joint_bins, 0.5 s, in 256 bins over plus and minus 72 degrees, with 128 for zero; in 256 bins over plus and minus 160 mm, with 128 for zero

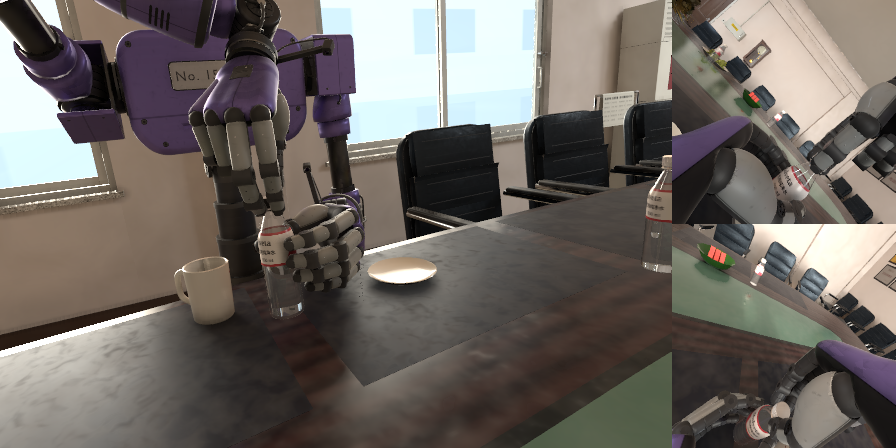R joints 122 12 -112 107 78 -86 124, 720 -41 208, 1 1 -100, 87 -49 0, 21, tips 26 55 217, 41 101 219, 11 103 219, -17 74 99, -38 73 89. L joints 3 5 -27 116 -2 -19 91, 718 -32 121, 44 -90 -2, -90 -44 -8, 52, tips 29 -42 218, 37 -120 219, 7 -120 219, -22 -119 212, -48 -118 191. Torso joints 381. Camera 1380 -196 334, -89 36 -26, 40 91 -9

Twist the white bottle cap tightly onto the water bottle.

123 112 129 99 156 101 171 9 128 128 128 128 128 128 128 128 128 128 128 128 128 128 128 128 128 128 128 128 128 128 57 128 128 128 128 128 128 128 128 128 128 128 128 128 128 128 128
